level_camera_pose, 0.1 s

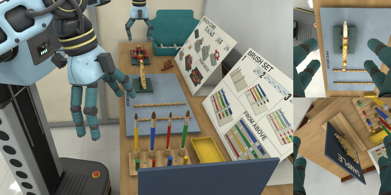R -73 277 352, 26 97 -4, 46 -9 88, 112, tips 19 -66 131, 19 66 131, -19 66 131, -19 -66 131. L -27 340 984, 0 100 0, 99 0 11, 69, tips 19 43 131, 19 -42 131, -19 -42 131, -19 43 131. Base. Camera 583, 1 57 82, 100 -2 0
R482569338526597496546491588112t500500500i500500500m500500500r500500500 L493585496500600500599500511069t500500500i500500500m500500500r500500500 B500500500

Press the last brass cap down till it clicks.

done
